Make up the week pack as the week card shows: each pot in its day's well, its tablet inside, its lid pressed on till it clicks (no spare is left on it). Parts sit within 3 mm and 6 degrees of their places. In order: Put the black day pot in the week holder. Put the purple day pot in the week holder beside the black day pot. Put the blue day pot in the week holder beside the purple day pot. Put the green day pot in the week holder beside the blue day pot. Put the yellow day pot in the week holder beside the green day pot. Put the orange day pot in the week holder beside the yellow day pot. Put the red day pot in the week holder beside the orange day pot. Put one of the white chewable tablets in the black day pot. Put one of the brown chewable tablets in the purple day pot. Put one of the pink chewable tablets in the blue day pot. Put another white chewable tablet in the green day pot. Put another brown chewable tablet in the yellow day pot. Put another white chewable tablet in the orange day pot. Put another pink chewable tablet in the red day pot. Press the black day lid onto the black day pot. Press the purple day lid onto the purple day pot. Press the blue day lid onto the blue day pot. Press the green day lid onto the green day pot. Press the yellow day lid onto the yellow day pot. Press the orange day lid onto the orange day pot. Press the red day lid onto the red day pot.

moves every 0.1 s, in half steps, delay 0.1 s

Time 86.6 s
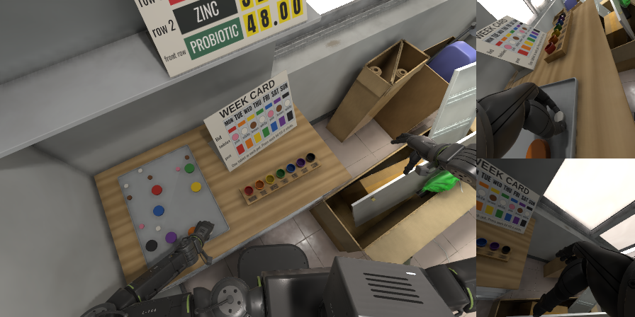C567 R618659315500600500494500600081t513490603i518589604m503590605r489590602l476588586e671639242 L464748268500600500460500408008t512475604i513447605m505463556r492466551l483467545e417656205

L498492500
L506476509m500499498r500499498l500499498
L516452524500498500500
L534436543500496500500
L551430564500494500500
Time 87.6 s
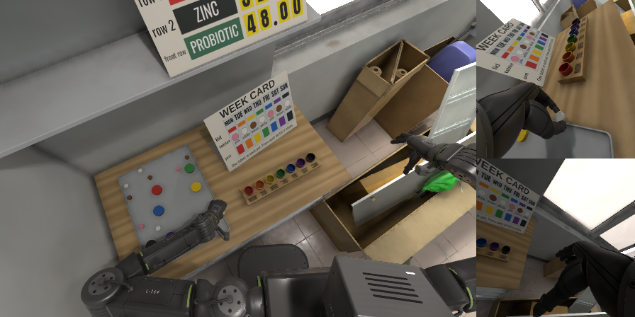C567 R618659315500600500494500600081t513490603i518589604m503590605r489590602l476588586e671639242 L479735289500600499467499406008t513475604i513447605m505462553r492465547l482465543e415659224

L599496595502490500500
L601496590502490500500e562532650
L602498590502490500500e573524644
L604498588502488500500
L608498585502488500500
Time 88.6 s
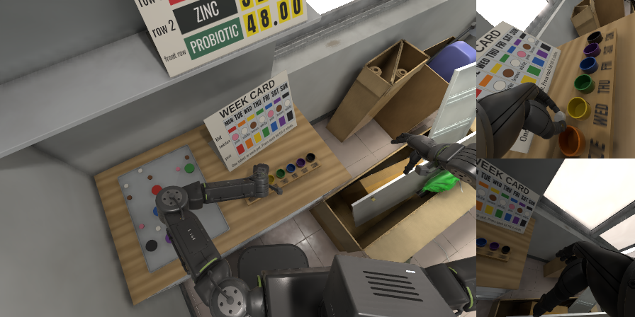C567 R618659315500600500494500600081t513490603i518589604m503590605r489590602l476588586e671640242 L523735326500600499481499402008t513475604i513447605m505462553r492465547l482465543e446670280

L619498565502490500500
L620500561502490500500e630514549
L621500557502490500500e637512540
L623500554502490500500e641512529
L624498550504490499500e645512518
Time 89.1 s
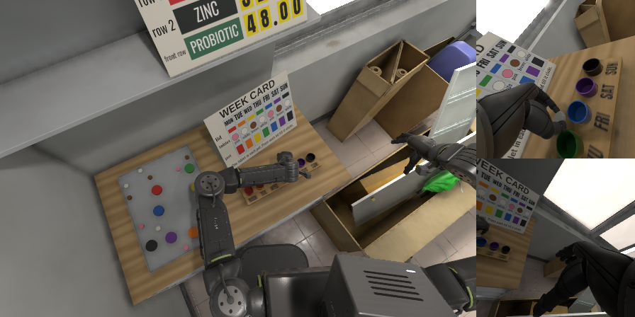C567 R618659315500600500494500600081t513490603i518589604m503590605r489590602l476588586e671640242 L549735340500600499489499401008t513475604i513447605m505462553r492465547l482465543e472673293

L621498544504490499500e643516504
L614498539504490499500e639518493
L597502532502492500500e623518483
L573506524502494500500e600512481
L547508514e570506484
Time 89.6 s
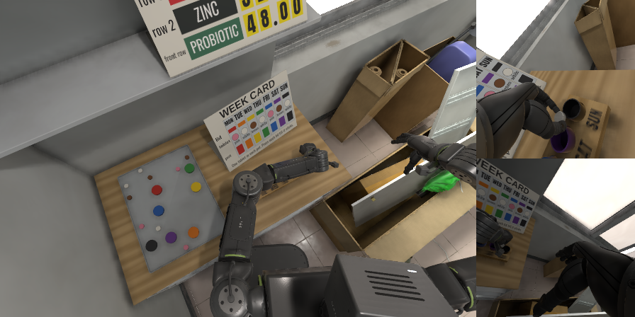C567 R618659315500600500494500600081t513490603i518589604m503590605r489590602l476588586e671640242 L573735349499600499496499400008t513475604i513447605m505462553r492465547l482465543e502675294

hold
hold
hold
hold
L498500498502498500500
hold
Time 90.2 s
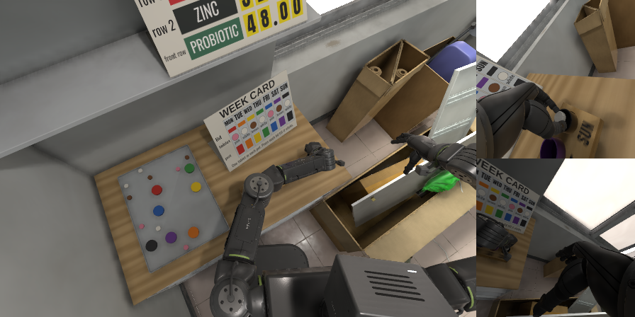C567 R618659315500600500494500600081t513490603i518589604m503590605r489590602l476588586e671639242 L577736350500600499497499400008t513475604i513447605m505462553r492465547l482465543e510676292

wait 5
L496498499
hold
hold
hold
L497500496t500493498i501508498
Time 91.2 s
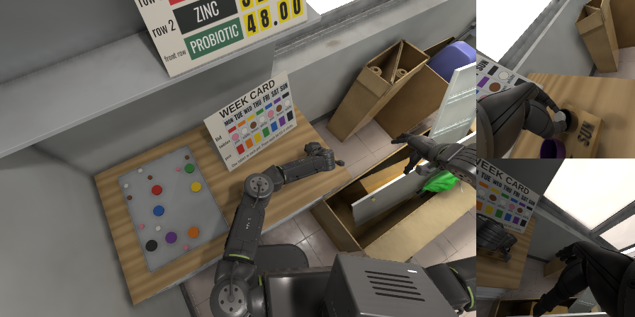C567 R618659315500600500494500600081t513490603i518589604m503590605r489590602l476588586e671639242 L577736350500600500498500400008t513475604i513447605m505462553r492465547l482465543e510676292

L499502494t500497499i500503499
Lt500501500i500499500
Lt500501500
Lt500502500i500498500
Lt500502500i500498500
Lt500506500i500494500m500500502r500500501l500501501
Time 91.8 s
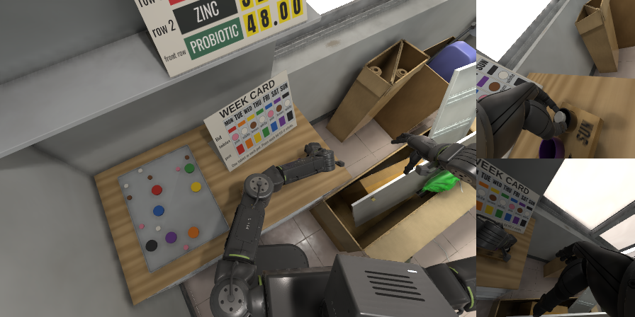C567 R618659315500600500494500600081t513490603i518589604m503590605r489590602l476588586e671639242 L577737350500600500498500400011t512477604i513445605m505462553r492465547l482465543e510677292

Lt500510500i500489500m500501505r500502503
Lt500510500m500502506r500501505l500502504
Lm500501506r500501503
Li500497500m500500505r500500502
Lr500499503l501500504
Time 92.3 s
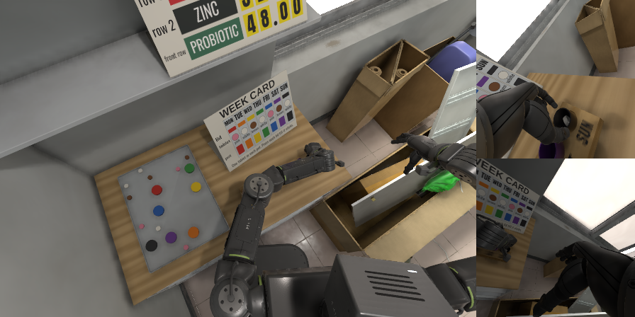C567 R618659315500600500494500600081t513490603i518589604m503590605r489590602l476588586e671639242 L577737350500600500498500400026t512488604i513434605m505464559r492466551l482467546e510677292

L498496490496500499500
L504490473488500500500m500500501
L506490463486500500500r500500502l500500501
L507492458
L505502467
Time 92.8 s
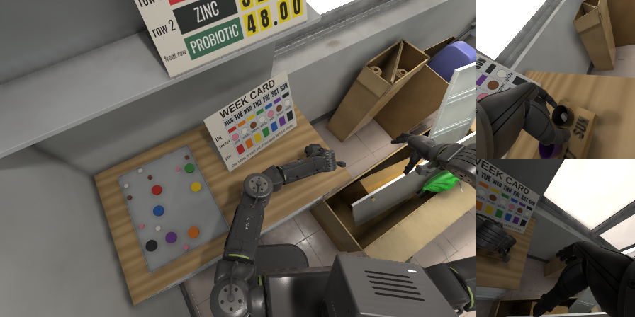C567 R618659315500600500494500600081t513490603i518589604m503590605r489590602l476588586e671639242 L578736347500600495498495400028t512489604i513432605m505464562r492465554l482467550e510676292

L503512479r500501501
L500520490
L499522494
L495518497
L488510498
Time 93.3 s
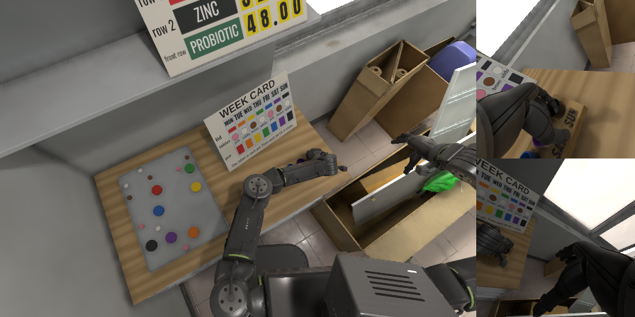C567 R618659315500600500494500600081t513490603i518589604m503590605r489590602l476588586e671639242 L579738343500600493498493400029t512489604i513432605m505464562r492466556l482467550e509678292

L482504499
L478504500
L480506499i500500501
L486504500
L494496499
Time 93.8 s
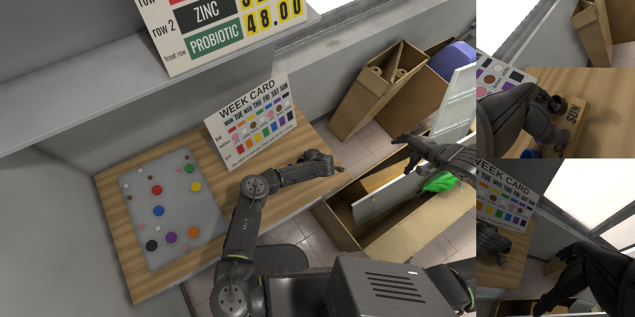C567 R618659315500600500494500600081t513490603i518589604m503590605r489590602l476588586e671639242 L576739343500600494497494400028t512489604i512433605m505464562r492466556l482467550e507679292

L498480498
L498470502
L500468514e509478505
L503472528504500499500
L506480537510500498500
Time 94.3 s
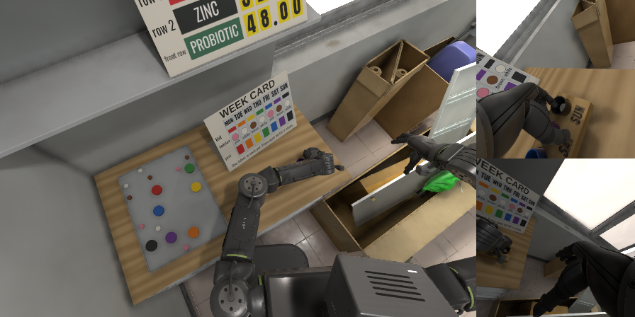C567 R618659315500600500494500600081t513490603i518589604m503590605r489590602l476588586e671639242 L576736344500600493498493400029t512489604i513432606m505464562r492466556l482467550e506677293

L508486533514500500500
L504492522
L499496508
hold
hold
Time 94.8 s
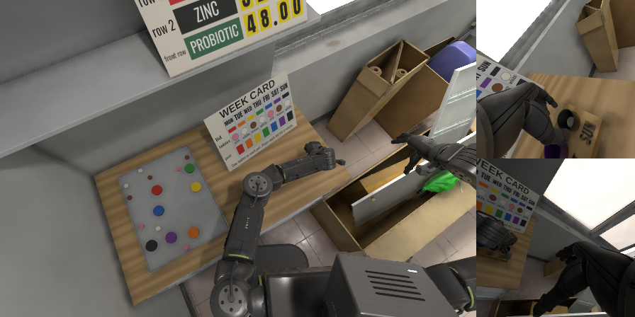C567 R618659315500600500494500600081t513490603i518589604m503590605r489590602l476588586e671639242 L577734350500600499498499400029t512489604i513432606m505464562r492466556l482467550e509675293

hold
L478500492500498500500
L457498485500494500500
L425498478500490500500
L404498470500488498500e403494512
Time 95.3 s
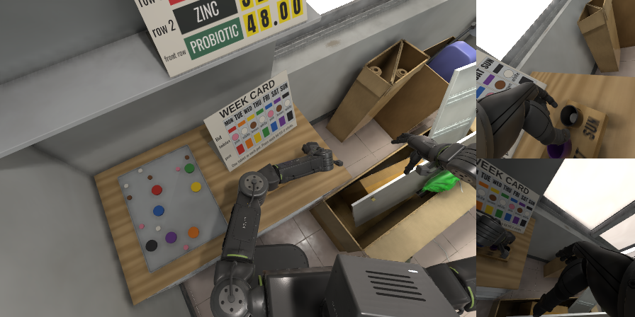C567 R618659315500600500494500600081t513490603i518589604m503590605r489590602l476588586e671639242 L573734349500600500499500400029t512489604i513432606m505464562r492466556l482467550e506676293

L384498463500484500500e391474512
L373498459500482500500e388452511
L367498456498480500500e392438506
L366500452498480500500e396428499
L364500452498480500500e406416494
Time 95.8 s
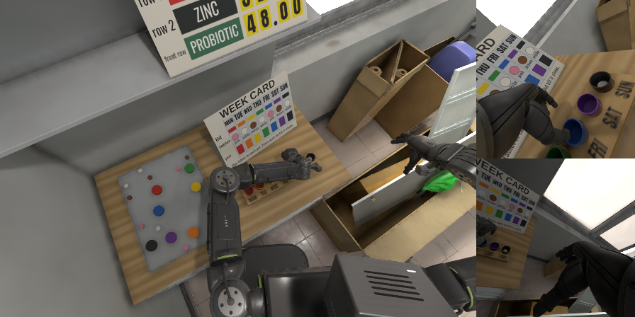C567 R618659315500600500494500600081t513490603i518589604m503590605r489590602l476588586e671640242 L549734341500600501511501401028t512489604i513432606m505464562r492466556l482467550e484670295

L364500450496480501500e408424485
L362498450496480501500e407444475
L364498450496480501500
L364498452498480502500
L364500454498480502500e400488448
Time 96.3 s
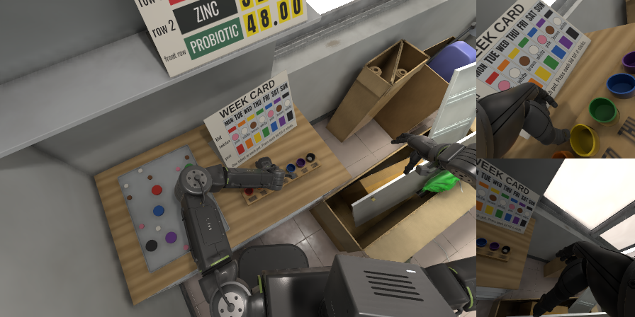C567 R618659315500600500494500600081t513490603i518589604m503590605r489590602l476588586e671640242 L521734332501600501524500403028t512489604i513432606m505464562r492466556l482467550e463657292

L365500456498480502500e401490440
L363500458498480500500e399488430
L363500460498480500500e404492423
L362498465498480500500e406496412
L361498471500480500500
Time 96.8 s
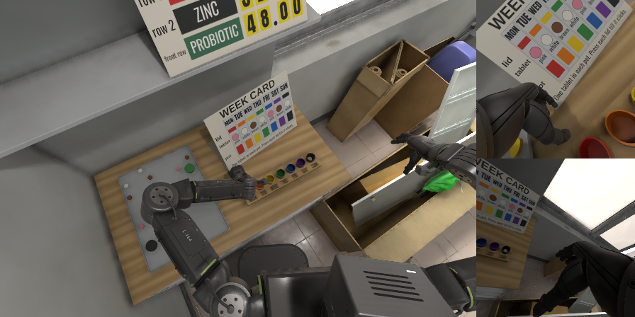C567 R618659315500600500494500600081t513490603i518589604m503590605r489590602l476588586e671640242 L493734323500600500538500407028t512489604i513432606m505464562r492466556l482467550e441655278

L360500477500480500500
L360500489500480502500
L362500499500482502500
L365500517500482502500
L368498533500480500500
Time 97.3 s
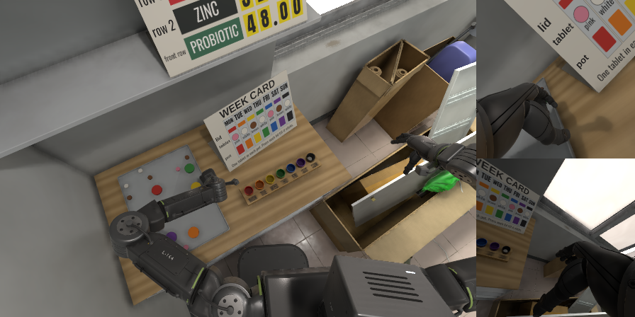C567 R618659315500600500494500600081t513490603i518589604m503590605r489590602l476588586e671640242 L464734321500600500550500414028t512489604i513432606m505464562r492466556l482467550e425655258

L375498554500480500500
L386500572500480502500
L402510594500480502500
L419524607500480502500
L437534610502482502500
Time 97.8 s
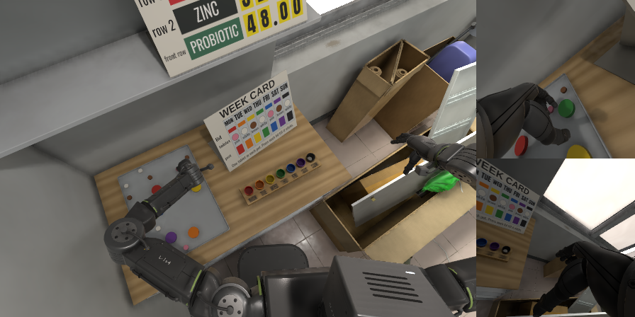C567 R618659315500600500494500600081t513490603i518589604m503590605r489590602l476588586e671640242 L440735334500600499562499422028t512489604i513432606m505464562r492466556l482467550e423655255

L455536605502484502500
L470538586502488502500
L483536566502490502500
L493526540
hold
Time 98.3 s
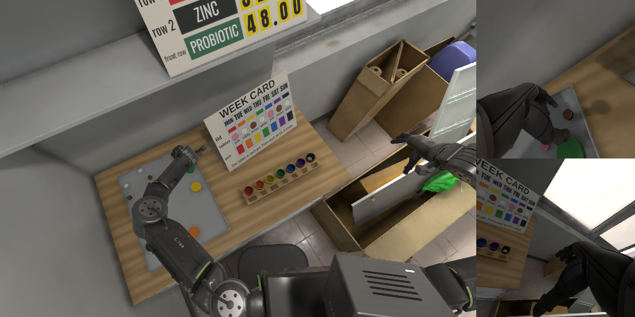C567 R618659315500600500494500600081t513490603i518589604m503590605r489590602l476588586e671640242 L431743353500600499570499428028t512489604i513432606m505464562r492466556l482467550e434661270

hold
hold
hold
hold
hold
hold
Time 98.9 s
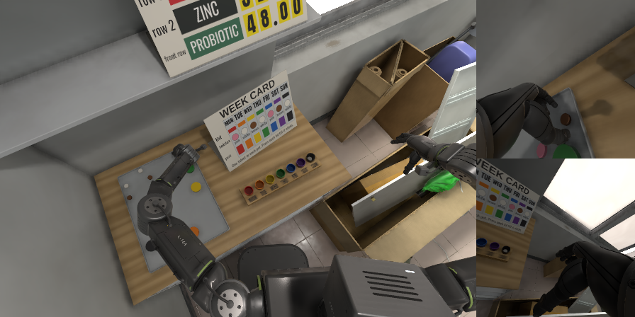C567 R618659315500600500494500600081t513490603i518589604m503590605r489590602l476588586e671640242 L431744355500600500570500429028t512489604i513432606m505464562r492466556l482467550e436663272

L502498498
hold
L502498498
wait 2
L502514500t501494501i500505500e509504507
L502526500t501489501i500511500e514510512
L500526500t500488500i500512499
L500518498t500489500i500507500
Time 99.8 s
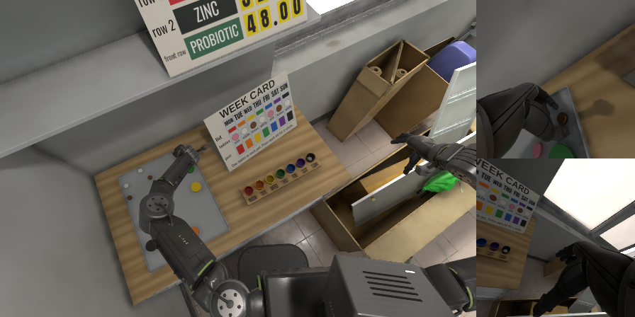C567 R618659315500600500494500600081t513490603i518589604m503590605r489590602l476588586e671640242 L432747355500600500570500429018t513482605i513439606m505464562r492466556l482467550e437664273

Lt500496500i500506500
Lt500497500i500504500
Lt500499499i500504499
Lt500494498i501508498m500500499r500500498l500500499
Lt501490497i502512496m500500497l500500498
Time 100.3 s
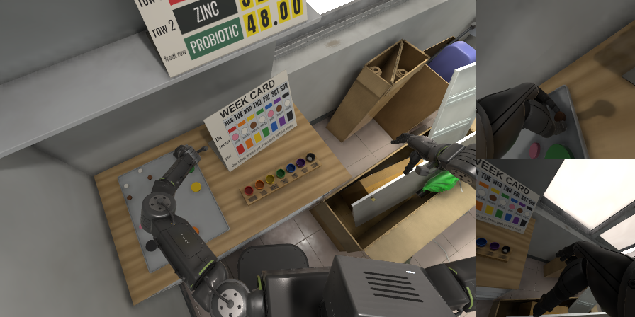C567 R618659315500600500494500600081t513490603i518589604m503590605r489590602l476588586e671640242 L432748355500600500570500429009t513476604i513445606m505464562r492466556l482467550e438665274

Lt501489497r500500497l501500498
L499496496t501489497i502512496m500500497l501500498
L501486494m500500497r500500498l501500498
L504458477500504500500r500500498l500500498
L509430456500508500500t501492498i501507498m500500497r500500498l500500498
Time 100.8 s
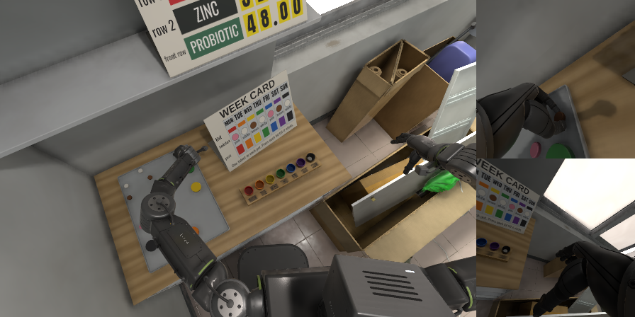C567 R618659315500600500494500600081t513490603i518589604m503590605r489590602l476588586e671640242 L432747355500600500570500429007t513475604i513447605m505464558r492466552l483467547e437664274

L516414426500512500500t501493499i501506499r500500498l500500498
L526418404500516498500t501492498i501507498m500500497r500500498e432450410
L542444387500520498500t501491498i501509498r499500498l500499498e437464405
L557470381500522498500t501490497i501510497m500499498
L576490386498522498500t501489497i501511497r500499498
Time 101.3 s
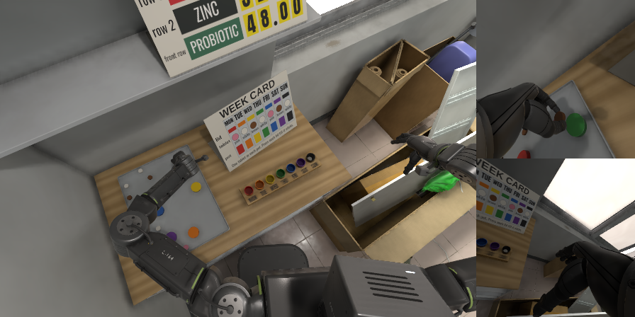C567 R618659315500600500494500600081t513490603i518589604m503590605r489590602l476588586e671640242 L437733338499600501562501422008t513475604i513446605m506463554r492466549l482466544e425655259

L594496397498524498500m500499499l500499499
L612498416498524498500r500499499
L625498436500524498500r500499499e507502515
L633500459500524498500
L638500479500524498500
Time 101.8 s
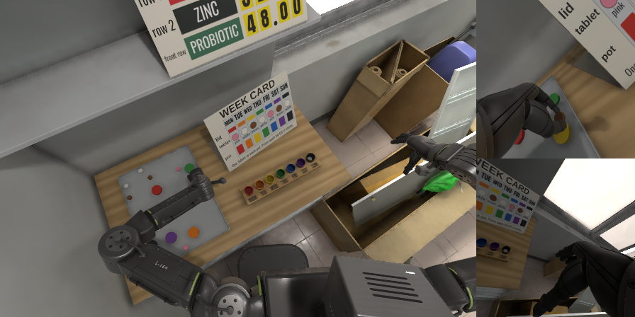C567 R618659315500600500494500600081t513490603i518589604m503590605r489590602l476588586e671640242 L458732320500600501548501413008t513475604i513446605m506462553r492465547l482465543e421656249

L641500494498524500500
L641500507498524500500e561504599
L639498517500524498500e574504601
L638498523500524498500e579500598
L637498530500524498500e584504591
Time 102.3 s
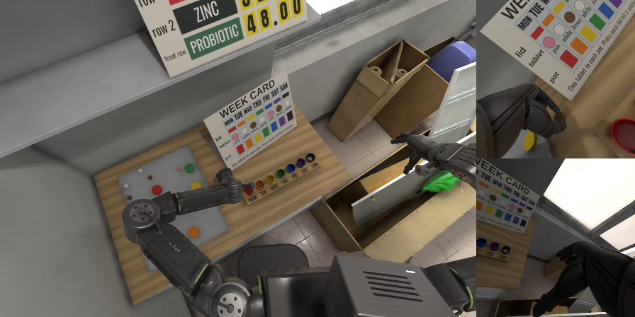C567 R618659315500600500494500600081t513490603i518589604m503590605r489590602l476588586e671639242 L487732321499600500533500406008t513475604i513446605m506462553r492465547l482465543e431656267

L636498534500524498500e596506587
L636498536500524500500e601508580
L634498538502524500500e601512570
L634498538502522498500e604514562
L633498540502522498500e604512553
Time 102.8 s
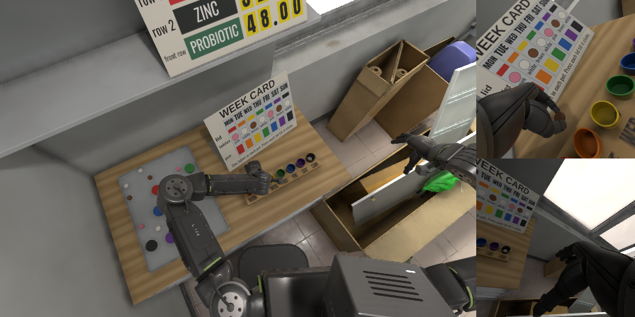C567 R618659315500600500494500600081t513490603i518589604m503590605r489590602l476588586e671640242 L515732329499600500516500401008t513475604i513446605m506462553r492465547l482465543e450657285

L633498540502524498500e607508547
L633498540502524500500e612512540
L633498540502524500500e611510532
L630498539502522498500e612516524
L624498536502522498500e608516516
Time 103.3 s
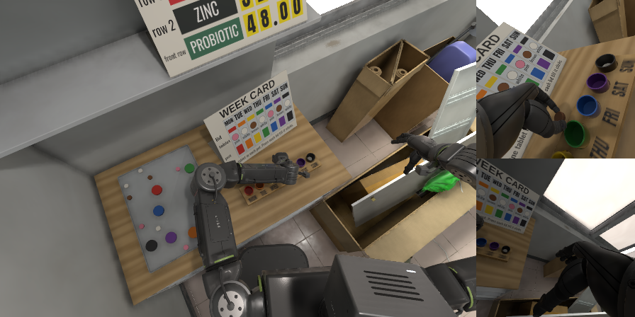C567 R618659315500600500494500600081t513490603i518589604m503590605r489590602l476588586e671640242 L544732338499600500500500400008t513475604i513446605m506462553r492465547l482465543e473659295

L613500530502520498500e601516509
L589514523502516498500
L566526517502512498500
L536522510
L515514504502504500500
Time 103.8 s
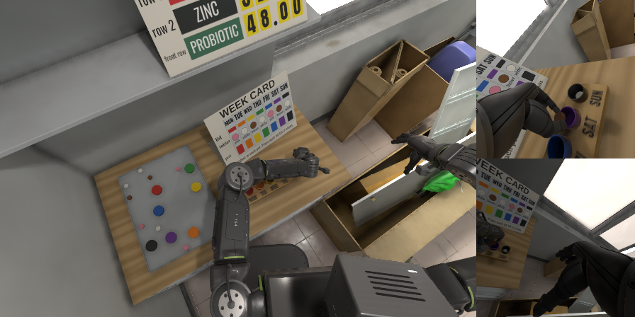C567 R618659315500600500494500600081t513490603i518589604m503590605r489590602l476588586e671639242 L565735343500600499488499401008t513475604i513446605m506462553r492465547l482465543e493663297

hold
Lt500493498i501508498r499499500
Lt500496499i501505499m500500501l500500501
Lm500500502r500500501
Lr500501502l500501502
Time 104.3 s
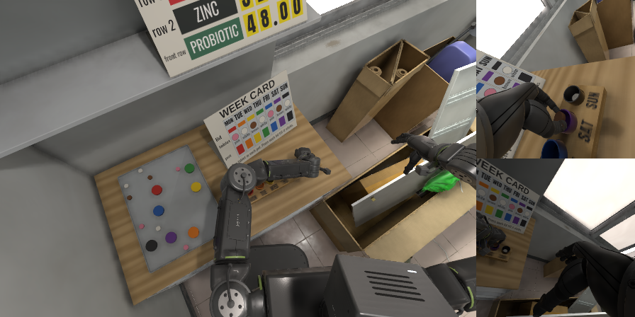C567 R618659315500600500494500600081t513490603i518589604m503590605r489590602l476588586e671639242 L566736344500600500487500401009t513475604i513446606m506462553r491464547l482465543e495665297

Lm500501502
L496498499
L494498499
hold
hold
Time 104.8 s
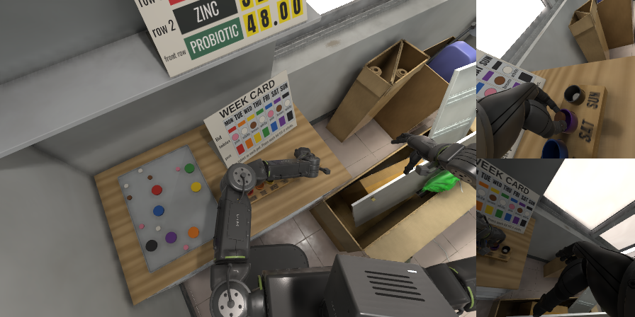C567 R618659315500600500494500600081t513490603i518589604m503590605r489590602l476588586e671639242 L565736344500600500487500401008t513475604i513446606m506463555r491465549l482466545e495665297

hold
L499500496t500496499i500504499
L501502494t500499500i500501500
Lt500501500i500499500
Lt500501500i500499500
Lt500502500i500498500
Lt500503500i500497500
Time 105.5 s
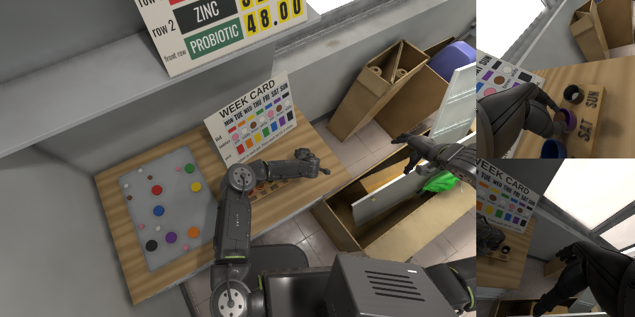C567 R618659315500600500494500600081t513490603i518589604m503590605r489590602l476588586e671639242 L565737343500600500487500401010t513477604i513445606m506463555r491465549l482466545e495665297

Lt500506500i500494500m500500501r500500501l500500501
Lt500511500i500490500m500500504r500501503l500500502
Li500491500m500500505r500501504l500500503
Lm500500505r500501504
Lr500500503
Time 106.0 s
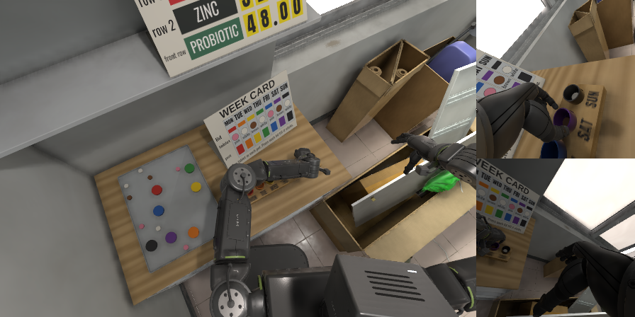C567 R618659315500600500494500600081t513490603i518589604m503590605r489590602l476588586e671639242 L565737343500600500487500401024t512486605i513435606m506464559r492466552l481466547e495665297

Ll500500501
L496496490496500501500r500500501
L492492475488500502500r500500501
L490490465486500500500m500500501l501500501
L489494461
